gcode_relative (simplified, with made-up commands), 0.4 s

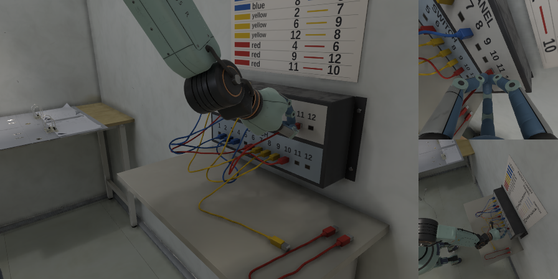R 645 -114 217, 89 11 -44, 31 -85 43, 0, tips 0 -8 147, 3 4 147, -10 4 146. Base. Camera 126 -531 414, 55 76 -34, 80 -59 -3

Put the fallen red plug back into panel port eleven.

G91 G1 X12.6 Y0.0 Z1.7 A0.0 B0.0 C0.0 S0.1
M100 (base) -0.3 0.0 0.0
